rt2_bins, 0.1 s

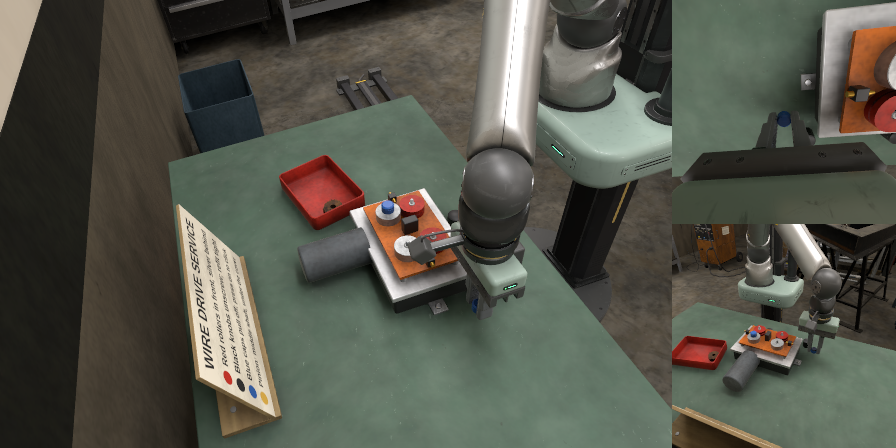R 478 412 44, 0 1 -100, 0 -100 -1, 19. Camera 727 765 648, -13 -69 -71, -95 30 -12

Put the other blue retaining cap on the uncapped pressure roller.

0 134 119 143 128 128 128 255
